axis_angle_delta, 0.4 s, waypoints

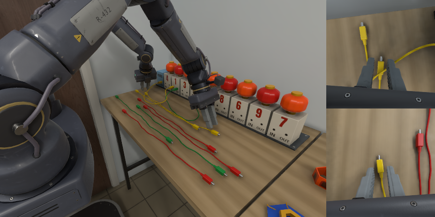R 571 -178 40, 4 -42 -90, -99 -10 0, 21. L 568 312 41, 10 41 -91, 97 -23 0, 21. Base. Camera 143 -515 379, 49 74 -46, 82 -57 -5

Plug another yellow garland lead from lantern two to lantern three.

right position: -0.1 -0.4 -1.0; rotation: 0.04 -0.14 0.99 2.5
left position: 0.4 2.4 -2.2; rotation: -0.12 -0.12 -0.99 0.2
base: 0.1 0.0 0.0
